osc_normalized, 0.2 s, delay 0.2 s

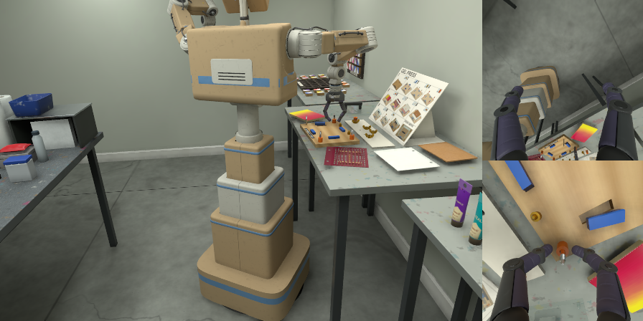R 382 -296 862, 0 -1 -100, -5 100 -1, 30, tips 0 -24 146, 0 23 146. L 392 428 1130, 0 0 -100, 99 -12 0, 126, tips 0 75 146, 0 -74 147. Base. Camera -1356 -729 1412, 80 46 -40, 47 -88 -6

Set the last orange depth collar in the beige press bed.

[0.000, -0.002, 0.149, 0.000, 0.000, 0.000, 0.50, 0.000, 0.000, 0.000, 0.000, 0.000, 0.000, 0.000, 0.000, 0.000, 0.000, 0.000, 0.000, -1.00, 0.000, 0.000, 0.000, 0.000, 0.000, 0.000, 0.000, 0.000, 0.000]
